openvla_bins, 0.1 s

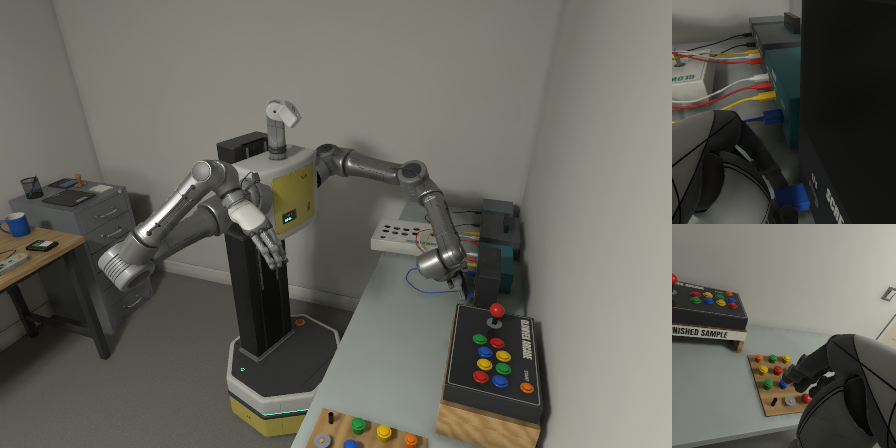R -169 72 1093, 26 84 48, 55 28 -79, 104, tips 9 -10 133, 25 112 135, 7 113 135, -11 113 131. L 434 236 1410, 51 82 25, -27 43 -86, 5, tips 17 -36 121, 19 -66 123, 7 -49 68, -11 -46 60. Base. Camera 904, -1 -88 -47

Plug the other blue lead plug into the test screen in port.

128 128 128 128 128 128 255 128 128 128 128 128 128 128 128 128 128 128 128 130 128 127 128 128 128 0 127 128 127 128 128 128 128 128 128 128 128 128 128 128 128
